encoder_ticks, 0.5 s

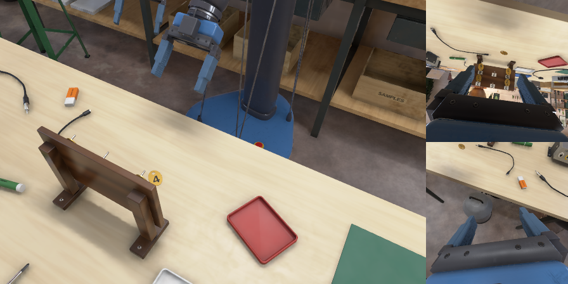R joints -22 -10 118 0 -62 160, 491 -51 111, 66 26 -71, 57 -79 24, 94. L joints -5 2 108 -13 -62 16, 609 216 142, 75 14 -64, -17 98 0, 94. Torso joints 789. Base. Camera 979 618 574, -50 -42 -76, -64 77 0
1799,1929,3388,2047,1339,3873,94,1995,2073,3275,1901,1345,2227,94,789,0,0,2048

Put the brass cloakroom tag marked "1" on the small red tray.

1802,1935,3381,2050,1339,3870,94,1995,2078,3266,1902,1347,2228,94,789,29,0,2048
